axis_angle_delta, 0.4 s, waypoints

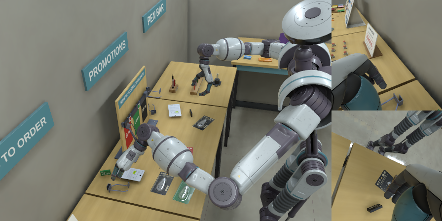R 583 -372 173, 55 12 -82, -77 46 -45, 64, tips 21 16 153, 30 100 155, 6 100 154. L 811 388 112, 45 -11 -89, -12 -99 6, 45, tips 21 -13 154, 22 -103 155, 9 -54 93. Base. Camera 247 1332 1183, 26 -79 -56, -96 -29 -4

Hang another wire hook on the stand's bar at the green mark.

right position: 0.0 0.0 0.1; rotation: 0.70 -0.68 0.23 0.1; index: 0.0 -0.1 0.0; middle: 0.0 0.0 0.0
left position: 1.2 1.9 -5.8; rotation: 0.34 0.01 0.94 13.6; gripper: 4.6; thumb: 0.0 0.0 0.0; index: 0.0 0.0 0.0; middle: 0.0 0.0 0.0
